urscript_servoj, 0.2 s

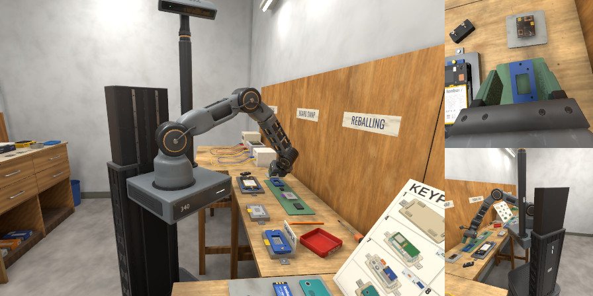R joints -63 58 85 72 48 51, 194 558 62, -53 52 -67, 70 71 0, 62. Torso joints 537. Base. Camera 678 -438 434, -64 73 -22, 75 66 1
servoj([-1.1005, 1.0159, 1.4819, 1.2636, 0.8331, 0.8831])
rq_move(88)
set_torso([0.537])
set_base([0.000, 0.000, 0.0000])

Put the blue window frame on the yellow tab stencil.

servoj([-1.1030, 1.0211, 1.4743, 1.2675, 0.8301, 0.8834])
set_base([0.000, 0.000, 0.0002])
